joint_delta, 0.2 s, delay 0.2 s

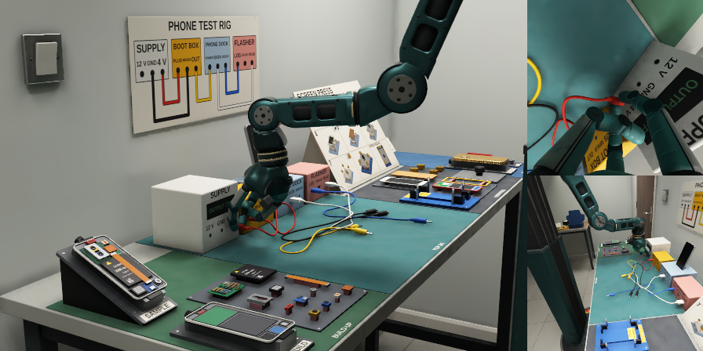R joints -25 14 72 2 -94 18, 477 162 39, 52 6 -85, 85 10 52, 20, tips 0 29 107, 13 8 155, -8 5 153. Torso joints 819. Base. Camera -381 1265 454, 57 -79 -22, -81 -59 -1

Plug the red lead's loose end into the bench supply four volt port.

R507517477498512495485t500500501i484490492m514493492 B500500500
